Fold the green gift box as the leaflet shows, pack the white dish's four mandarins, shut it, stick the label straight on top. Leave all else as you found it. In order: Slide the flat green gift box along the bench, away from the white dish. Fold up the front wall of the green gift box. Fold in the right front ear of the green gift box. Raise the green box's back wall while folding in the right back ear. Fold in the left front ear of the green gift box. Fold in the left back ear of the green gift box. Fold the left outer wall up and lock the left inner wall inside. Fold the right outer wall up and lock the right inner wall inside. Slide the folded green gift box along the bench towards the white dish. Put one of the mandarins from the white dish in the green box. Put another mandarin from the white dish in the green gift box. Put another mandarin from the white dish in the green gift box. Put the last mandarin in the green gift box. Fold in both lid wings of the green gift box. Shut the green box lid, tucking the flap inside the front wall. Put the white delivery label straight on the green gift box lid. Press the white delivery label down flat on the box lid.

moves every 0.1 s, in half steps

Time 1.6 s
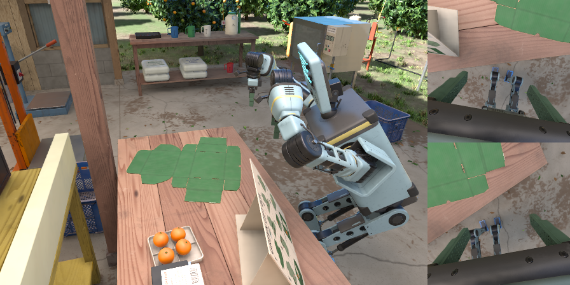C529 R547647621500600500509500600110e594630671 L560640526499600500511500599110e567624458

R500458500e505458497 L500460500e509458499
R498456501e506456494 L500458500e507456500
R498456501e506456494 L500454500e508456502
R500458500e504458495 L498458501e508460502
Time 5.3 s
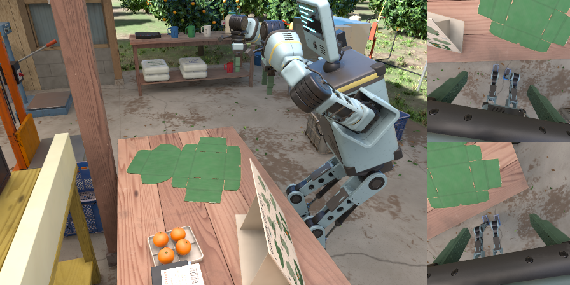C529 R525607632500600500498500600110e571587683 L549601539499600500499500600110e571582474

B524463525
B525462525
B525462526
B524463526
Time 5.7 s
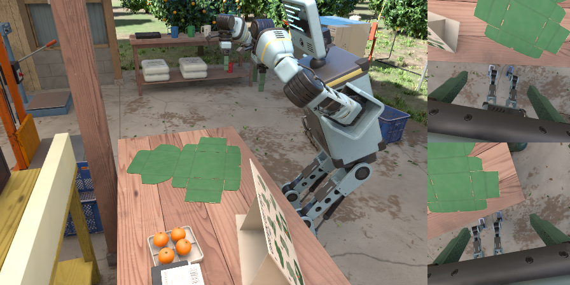C529 R510607638500600500490500600110e552587693 L541601547499600500491500600110e568582484

B523464525
B522465524
B521467523
B520469521
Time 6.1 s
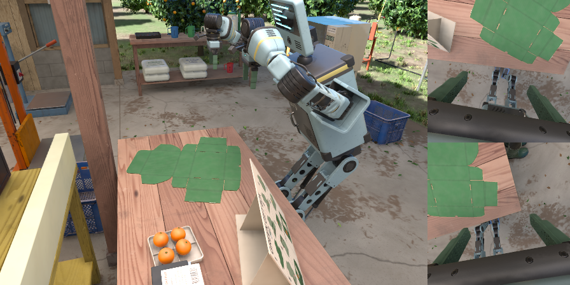C529 R495607643500600500483500599110e534587700 L533601554499600500484500599110e565582493

B519471519
B517474517
B514478515
B511482513
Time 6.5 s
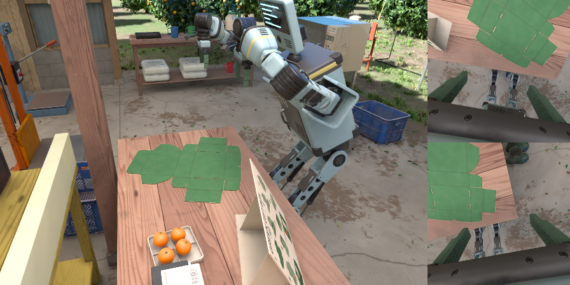C529 R484608646500600500478500597110e519587705 L526601559500600500479500598110e562582500

B509485510
B507489507
B504493504
hold
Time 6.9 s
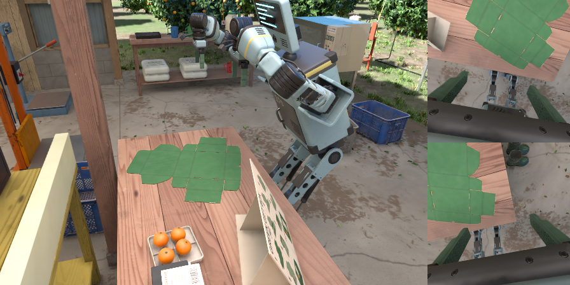C529 R479608647500600500475500597110e513587707 L523601561500600500477500597110e560582503

hold
hold
R500500500
hold
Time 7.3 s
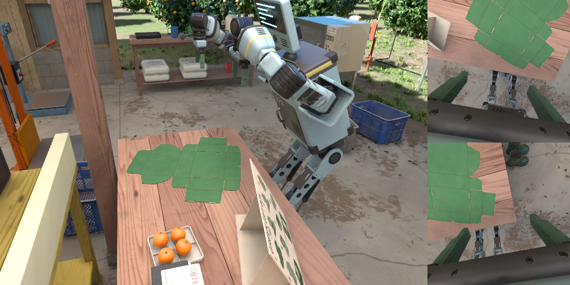C529 R480607647500600500475500597110e513587707 L524601561499600500477500597110e560582503

hold
hold
hold
hold
L499502503502500499500
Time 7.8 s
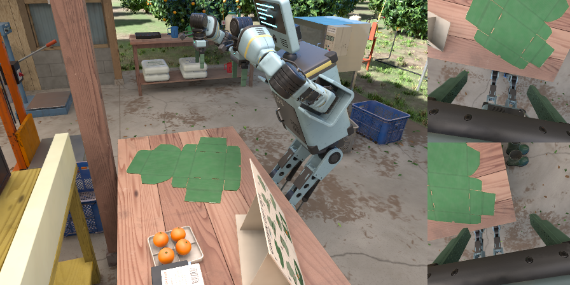C529 R479607647500600500475500597110e513587707 L524601561499600500477500597110e560582503

L499504510506498498500
L500506514512496497500
L502508521517494493500
L502508525522492493500e502510492
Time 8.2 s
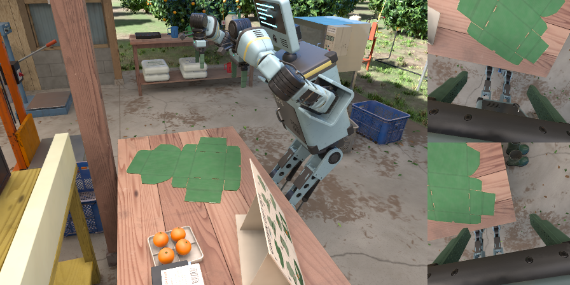C529 R479607647500600500475500597110e513587707 L524602565503599510473491596110e560584503

L502508532525490491500e502510492
L501506538528488488500e499516491
L502504542533486485500e496522491
L501500545538484482500e498526487
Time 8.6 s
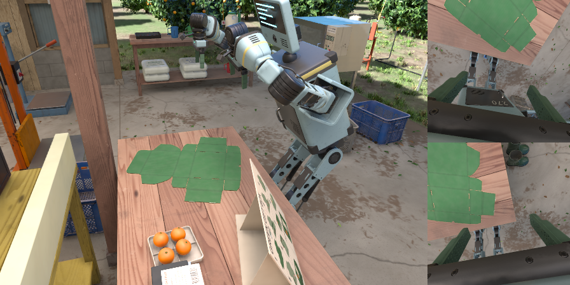C529 R479607647500600500475500597110e513587707 L524603573511594532463474589110e559587501

L500494548542480480500e500526486
L499486549544476476500e500528486
L497478550548474471500e501536483
L492470549550472467500e501538483
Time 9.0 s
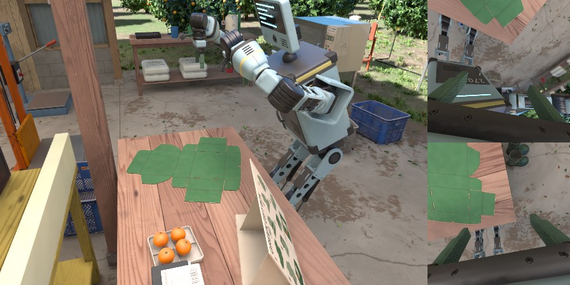C529 R479607647500600500475500597110e513587707 L524600584519574564441457568110e559593498

L483460543551468461500e502534484
L476450535553466457500e503538483
L467446527556464451500e505542482
L456438513557462445500e508544480
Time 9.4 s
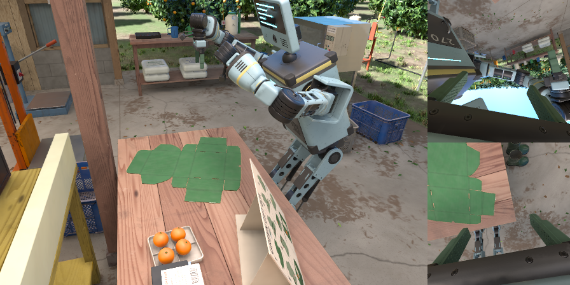C529 R479607647500600500475500597110e513587707 L518588591518536591413463532110e560601494

L441436498557462441500e508544483
L427440484558462435500e509542484
L413444467560460431500e512544482
L400458447560460427500e515544483
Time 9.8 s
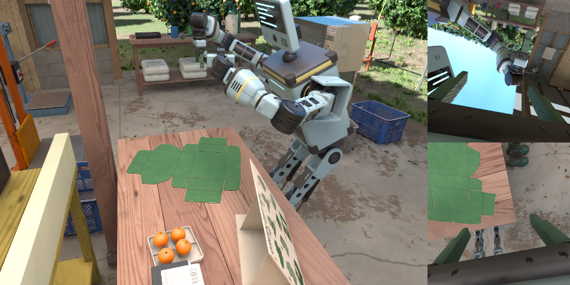C529 R479608647500600500475500597110e513587707 L501576586496490599400506496110e562610491

L389474427562460423500e517548482
L385486410563462422500e516542485
L378522396563462417500e519548485
L382540384563462417500e522542486
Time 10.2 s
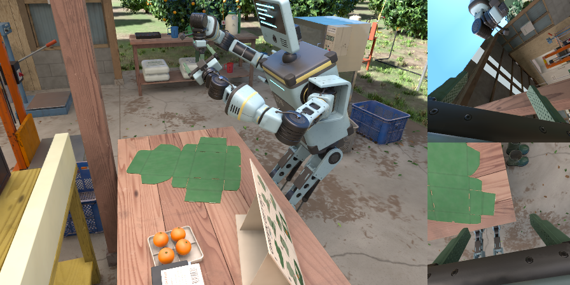C529 R479607647500600500475500597110e513587707 L476575566454463581425566488110e565619487

L388570375565464416500e526544485
L397600369563464415500
L411620369563464417500
L430642373563462417500
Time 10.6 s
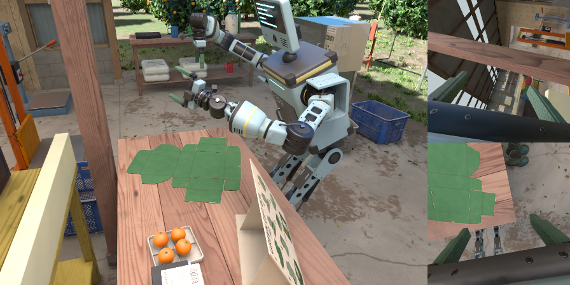C529 R479607647500600500475500597110e513587707 L455598539416475547480597516110e571628484

L450656382561462419500
L469662396558464421500
L485662409554464426500e514522496
L501654425549464429500
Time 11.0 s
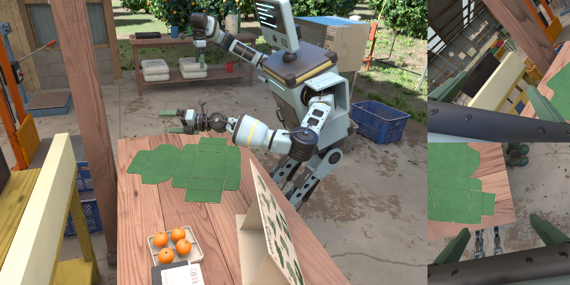C529 R479608647500600500475500597110e513587707 L449632517403515520524580556110e575633483

L513646441546464431500
L523628456541466435500e495500503
L529618468536468438500e489492505
L535598477532468443500e487490506
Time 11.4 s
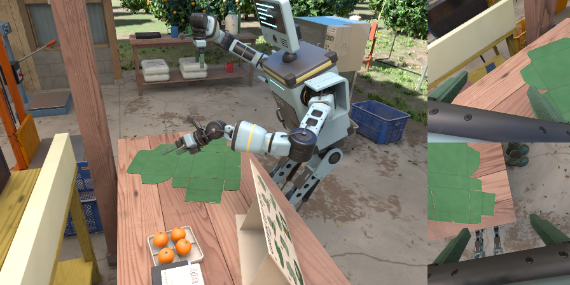C529 R479607647500600500475500597110e513587707 L454660508417555508537543582110e574634483

L539584486527470446500e484490508
L541566492523472451500e481486508
L540552495520474453500e479484509
L539538498516476458500e478482510
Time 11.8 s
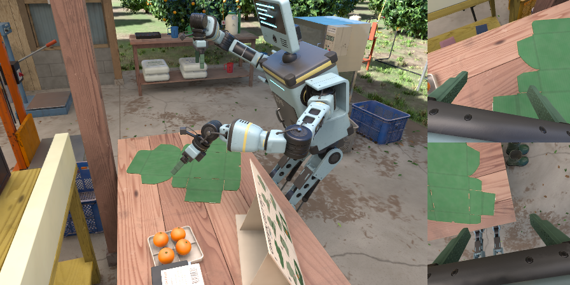C529 R479607647500600500475500597110e513587707 L462673507440580505529516594110e571632485

L534526501512478463500e481482510
L532518501508480466500e479480512
L528510503509482470500e481478510
L526502502505484475500e482480509
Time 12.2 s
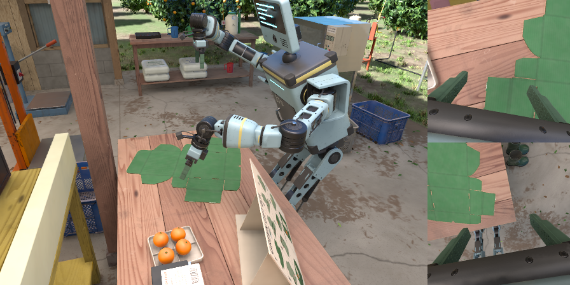C529 R479607647500600500475500597110e513587707 L469677507461592504517504598110e566627487

L524500501503486479500e484482508
L520498501502490482500e488488508
L514496500503492486500e490488507
L510498501502494489500
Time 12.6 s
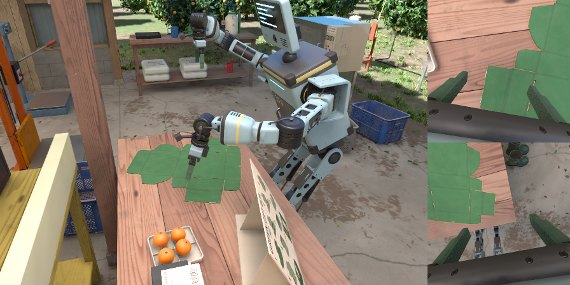C529 R479607647500600500475500597110e513587707 L473676507472596503510500599110e564624488

L507498500500496493500
hold
hold
hold
R502540492501506504487e507498514
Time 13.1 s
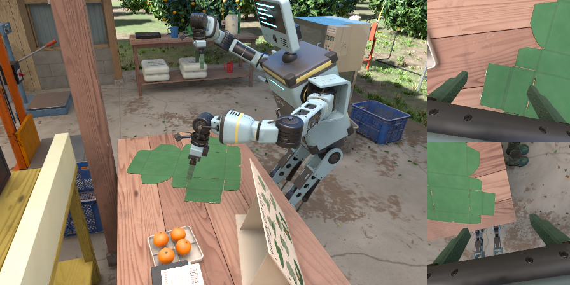C529 R479607647500600500475500597110e513587707 L473676507474597502509500600110e563624489

R502580482499510510474e512498526
R502598482499512510500e508510526
R502596482499514510480
R503598479499514510500
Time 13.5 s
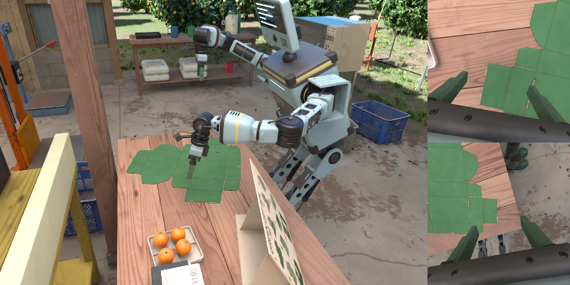C529 R480627643493600501484498599072e514589712 L473676507474597502509500600110e563624489

R503596479498512511487
R501598480497512509500
R501596480498512511487e489530498
R504596481499512510500e488528493
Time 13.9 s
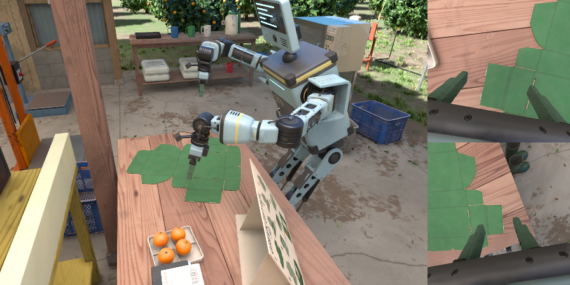C529 R481648639486599500494499600046e512597712 L473676507474597502509500600110e563624489

R503596479499512510487e486532490
R503598479499514510500e483536485
R503594479498514511487e484538479
R504596481498512511500e484542479
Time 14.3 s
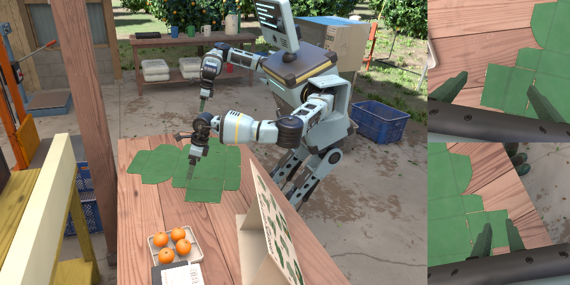C529 R482669634478598502504499600020e508604709 L473676507474597502509500600110e563624489

R503590483499510510500e485540477
R501554490499506506500
R501520494
hold
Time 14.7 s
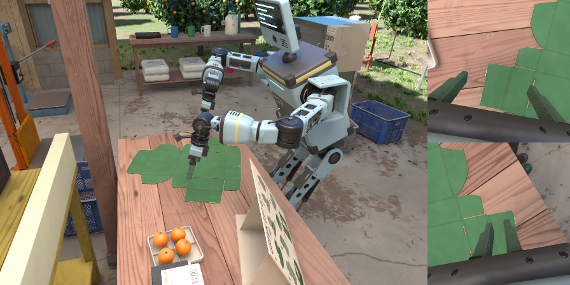C529 R482681632474597502509500600020e506610705 L473676507474597502509500600110e563624489

hold
R485534503 L483530504500500500460
R469568504 L467562505500500500460
R464586504 L458578506500500500460
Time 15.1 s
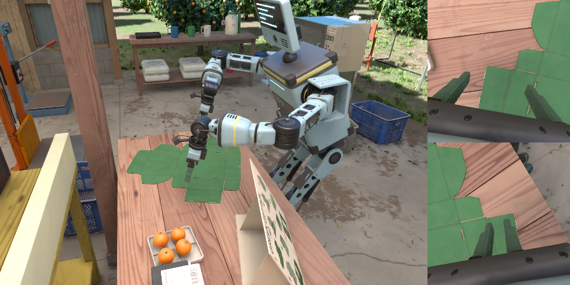C529 R479688632475597502509500600020e506614705 L470682508474597502509500600094e560627492

R469582504e493536483 L460572505500500500460e463528539
R481576503501500502500 L467572505500500500460e464528540
R488568501 L472572504500500500460e470534542
R496560501 L481572503500500500469e479534533
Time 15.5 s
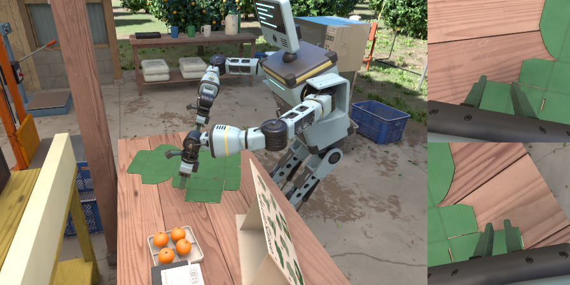C529 R474705633474597503509500600020e504622701 L463698509475597503509500600037e553634501

R498546501 L489562502e487528523
R500524500 L497550499
L499540498
L500524500
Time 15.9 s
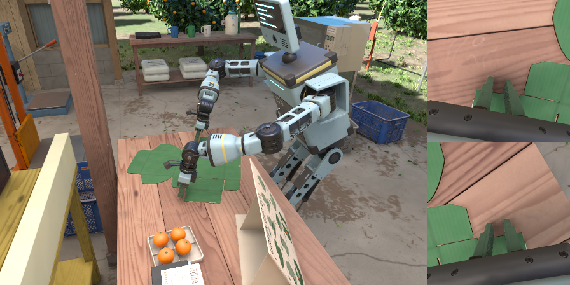C529 R474711633474597502509500600020e504626700 L461710509475597503509500600020e550639505

L500508500
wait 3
R497504499
R497508499
hold
R498508501
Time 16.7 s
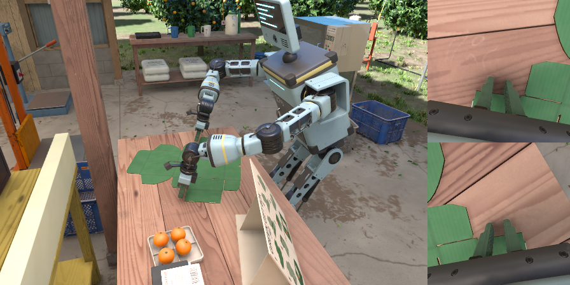C529 R474711633474596502509500600020e504626700 L461710509474597503509499600020e550640505

hold
hold
R508508497 L511508502
R518508498 L524508503499498498500
R527508504501498497500 L540510510501496497500
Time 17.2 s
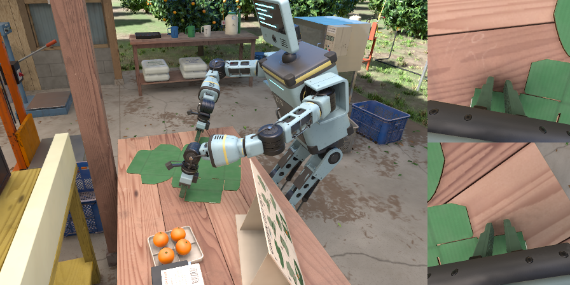C529 R475711633473596502509500600020e504626700 L463710510473596502508500600020e552639503

R532508515501494494500 L554510517499494496500
R535508527501490494500 L573510523500492493500
R538508535500490493500 L586510532499490491500
R538508539502490492500 L592510537499490491500e549492458
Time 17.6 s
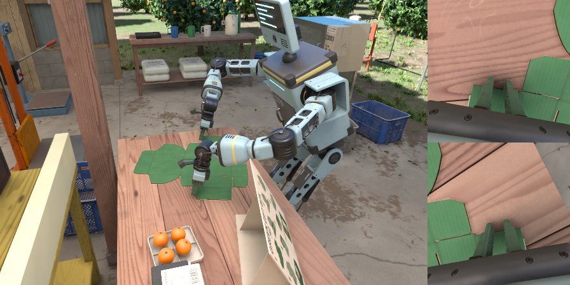C529 R481711637475597500502501600019e506626706 L477710515475597500501500600020e561639493

R539508541502488492500 L593510539500490493500e545492463
R539508541502488492500 L592510537502490492500e541494468
R541508540503490493500 L593512539502490489500
R540508538503490493500 L596512540502488489500
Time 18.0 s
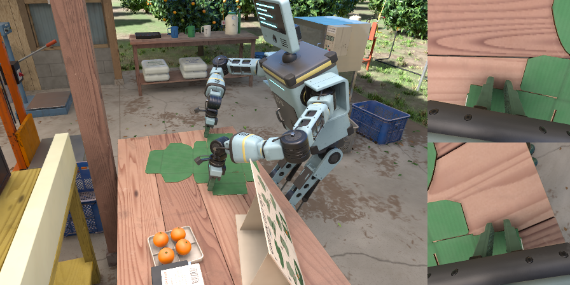C529 R488711644478598498494501600019e510625714 L494710522478597499493500600020e571637486

R540510538502488492500 L597510541501488490500
R543510539503488491500e518492534 L597510541499490488500
R545510539503490491500 L595510542499490488500
R544510538503490491500 L595510542501490490500
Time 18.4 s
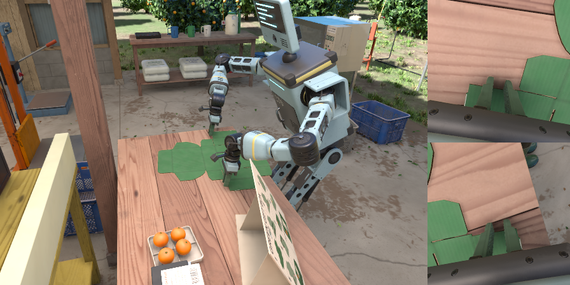C529 R495711651482598496485501599019e514623721 L512710530482598497484500599020e578637482

R544510538503490491500 L596510544502490492500e526502488
R544510538503490491500 L598510543502490489500
R546510537503490491500 L596510544502490489500
R540510531504492492500 L582510537502492492500
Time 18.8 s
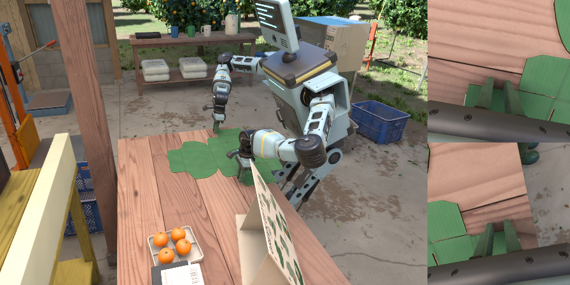C529 R502711657485599496477501597020e518623728 L529710538484599497476499597020e583638480

R530506523504494492500 L562506528502494492500
R517486515 L535486517
R506462501501498497493e504476507 L511464509501502494497
R497448463495498503500 L491458516497514499500
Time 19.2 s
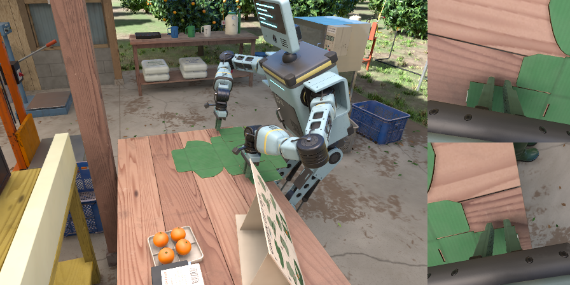C529 R505706658487599496475501597013e521621731 L534705541487599497476500597017e584638479

R497452427493500507489 L487472530494526499497
R499456407491500508500 L485482539494532499500
R497456406489500509493e457484432 L485482539494534502497e456490520
R499456407489500509500 L487480538494534502500
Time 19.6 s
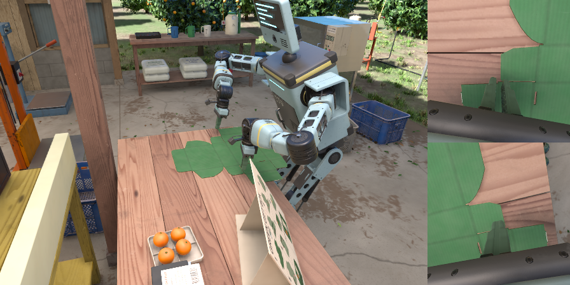C529 R504696639480597489474506597000e513618720 L531701549486599496500504600011e576636483

R500458413489500509500 L487480538494534502500
R500476445 L485482539494534502500
L485482539494532502497
R500500500498500501500 L485482539494532502500
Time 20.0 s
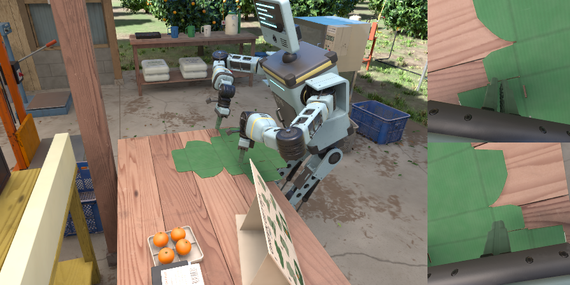C529 R504692630477596486474508596000e508616711 L528697557483598495524509597006e567635488

L485482539494534502500
L485482539496534501500
L485482536496532501493
L484482537494532502500
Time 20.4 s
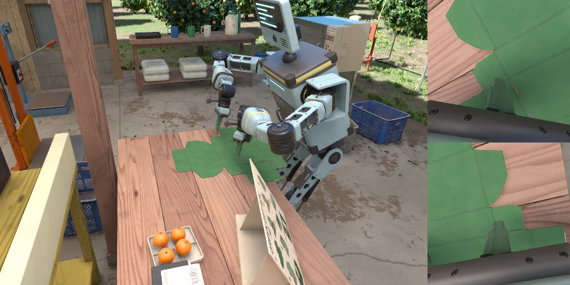C529 R504692630477596485474509596000e508616711 L525693566481598495547513587000e559633494

L487482538494530502500e465482530
L492488524496520501500
hold
hold
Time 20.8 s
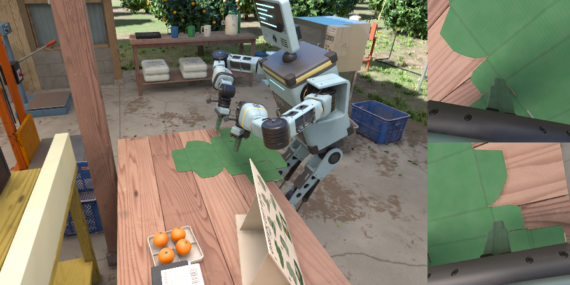C529 R504692630477596485474509596000e508616711 L524691570480598495557516580000e554630498

hold
B499500500
B492499500
R500500500 B480498500
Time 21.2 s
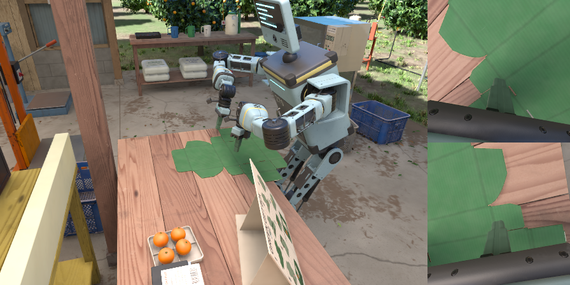C529 R505692630477596485474509596000e509616712 L525691570480598495557516580000e555630498

B465496501
B453495501
B444494502
B440494502
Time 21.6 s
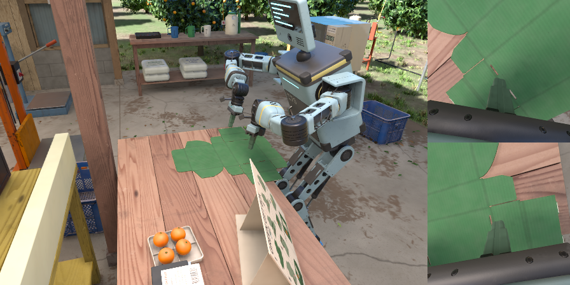C529 R525692637477596485474509596000e527616718 L546691577480598495557516581000e573630504

B440493502
B444494501
B452495501
B463496501
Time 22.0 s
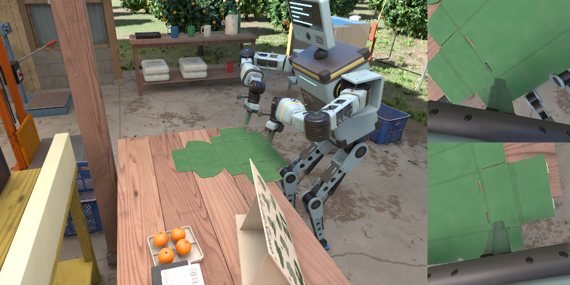C529 R548691645477596485473509596000e549616726 L568690585480598494557516581000e597630513

B476497501
hold
hold
hold
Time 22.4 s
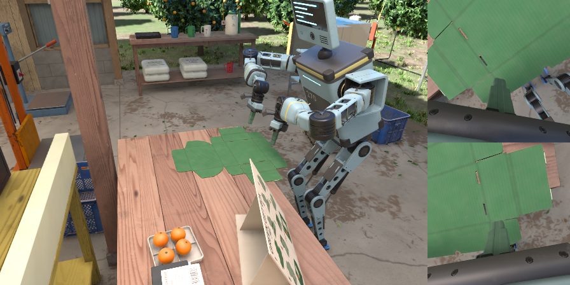C529 R551692646477596485473509596000e555616728 L571691586480598495557516581000e603630515

hold
hold
hold
hold
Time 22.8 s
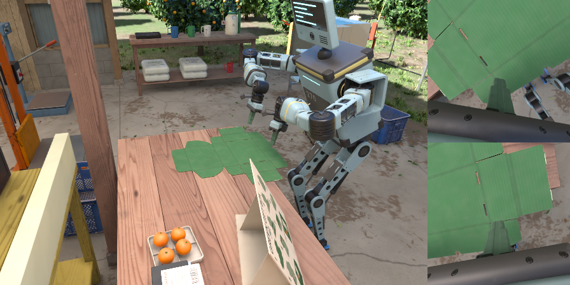C529 R551692646477596485473509596000e554616728 L572691587480598495557516581000e603630515

hold
hold
hold
R485502481491494489500 L506500516494514502510
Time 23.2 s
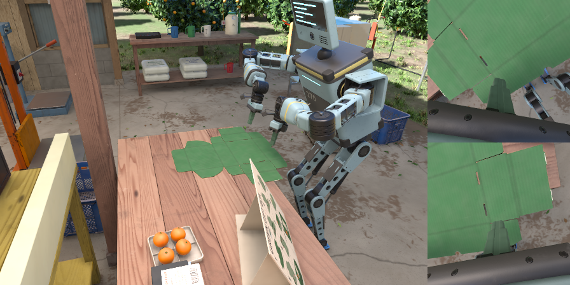C529 R551692646478596484473509596000e555616728 L572691587480598494557516580000e603630515

R471502459481486479500 L512500533489530505515
R462504451477484477500 L513500542487536506500
R464504449476484478500 L514502539486536507509
R465506447476484478500 L515504538487534509500
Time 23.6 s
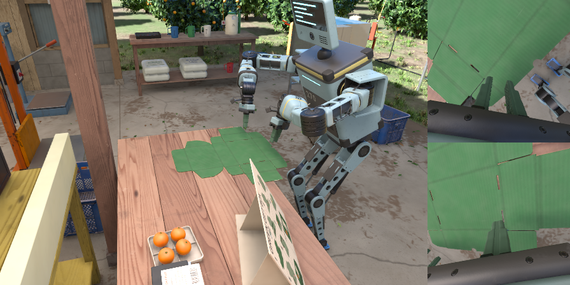C529 R543692635497594466466531589000e554619728 L575691595473596491575527560024e596630522

R465508444475484476500 L514508536486532512510
R467512440476484475500 L514514536486532514500
R469516434477484477500 L513518534484530515512e469502554
R470522426477486479500 L512522533482528519500
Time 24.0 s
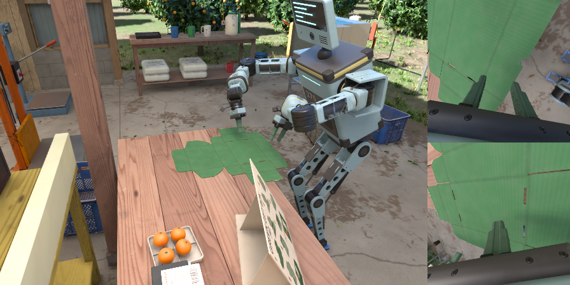C529 R535695621518586451464552578000e552628720 L578694603460591487582542538046e590631533

R474528417480488480500 L510526527482526524514
R485534416486490486500e492548416 L509532521484520527500
R496536421e496534421 L504538514486514529500
R502542434497498499500e501530432 L503552505487508530500
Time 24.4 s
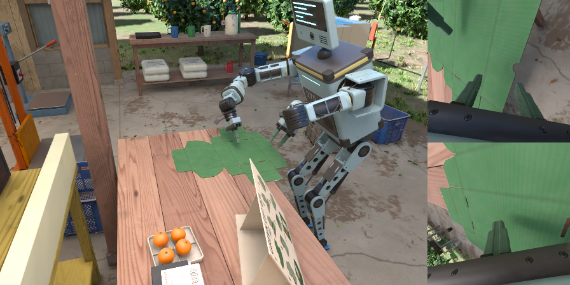C529 R533703604528579446464561570000e550639703 L579702607440578484576562521060e585635545

R506542448e504526445 L502558499490504528500
R505534471 L501538497495502518500
R501524490
R499522503
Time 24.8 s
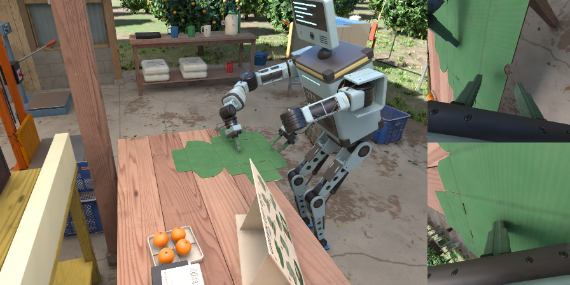C529 R533709599528579445464562570000e551643695 L580709607432571482568571518060e585642552

R499520503 L496500501
R499518503 L471506493
L448506484
L454480485503498493500e498458468
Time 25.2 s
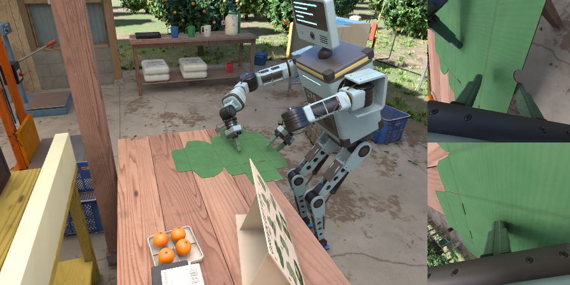C529 R533710599528578444464563569000e551644695 L573709605432571482569570518060e585640549

L473450492504500485500
L471442493506500477497
L462454489507498471500
L453470488510498467494
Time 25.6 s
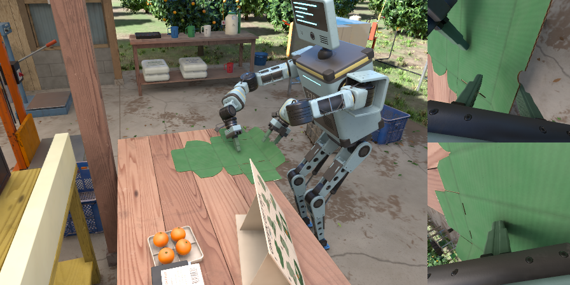C529 R533710598528578444464562569000e551644695 L568699603448584485581554521056e586628540

L456486488510500465486
L462504489512500463500
L467522490512498463486
L479532494512498463500
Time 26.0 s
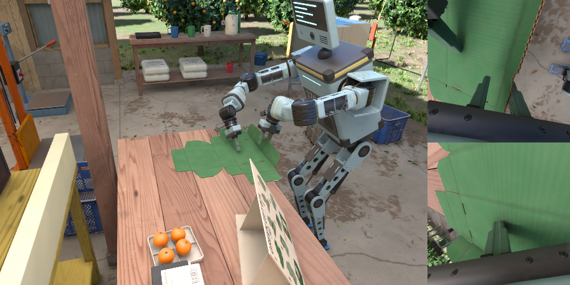C529 R533710598528578444464563569000e551644695 L562700602473596493593528525032e589625533

L492528498510500465483
L503522501509500463500e500510500
L511514502510500465500e499508503
L507508503506500477500
